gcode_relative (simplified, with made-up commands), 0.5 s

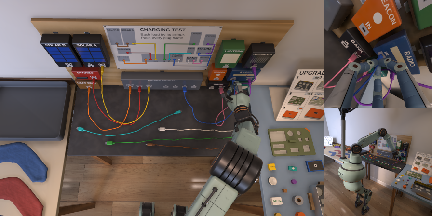R 674 -268 928, 92 4 -40, 23 -87 43, 3, tips 0 -9 146, 8 5 147, -9 4 146. Base. Camera 178 31 1877, 35 3 -94, 9 -100 1

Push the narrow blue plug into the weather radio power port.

G91 G1 X5.3 Y0.9 Z0.3 A0.0 B0.0 C0.0 S0.0
